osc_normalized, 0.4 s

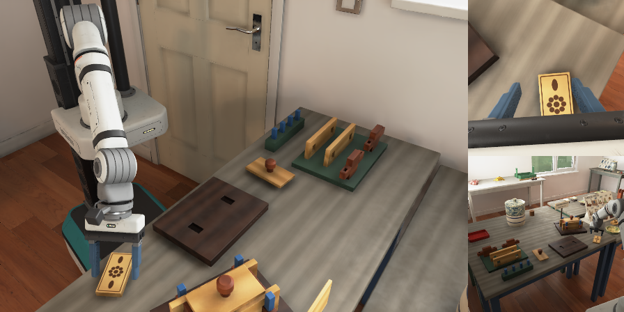R 732 -279 51, 34 -33 -88, -70 -72 0, 74. Base. Camera 1290 -425 723, -62 52 -58, 64 77 0

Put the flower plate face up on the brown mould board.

[-0.194, 0.083, -0.085, -0.001, -0.003, 0.014, -0.35, 0.000, 0.000, 0.000]
